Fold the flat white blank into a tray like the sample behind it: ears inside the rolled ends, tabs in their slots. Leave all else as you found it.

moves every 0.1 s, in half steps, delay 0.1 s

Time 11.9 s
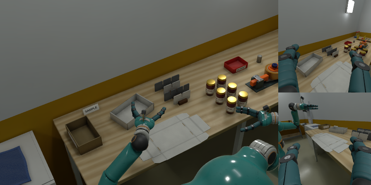C541 R606825560400507506506502600126t500425646i512574647m488574647e663885520 L490784547516506599598506484126t500575645i512426647m488426647e436834461

hold
R500494500e521484481 L500492500e498488494
R500478500e551452457 L502478498e495468486
R502462498502500500500e565424448 L502460496e497448480
R502452498e557416456 L502450498502500500500e497440482
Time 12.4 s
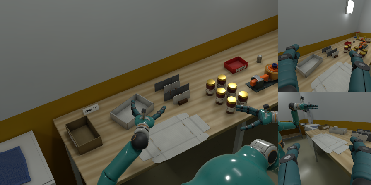C541 R606821560400507506506501600126t500425646i512574647m488574647e668880516 L490781547516506599598506484126t500575645i512426647m488426647e436831460

R500450500e546420469 L500450500e499440484
R498456502e534430476 L498458502e501448484
R498472502e522444474 L498474502498500500500e501462484
R500490502498500500500e517464479 L498494502e501482488
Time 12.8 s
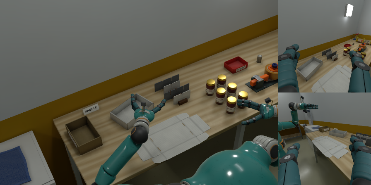C541 R606811560400507505506501600126t500425646i512574647m488574647e679863509 L490770547516505599598507484126t500575645i512426647m488426647e436818456

L498504502
hold
hold
hold
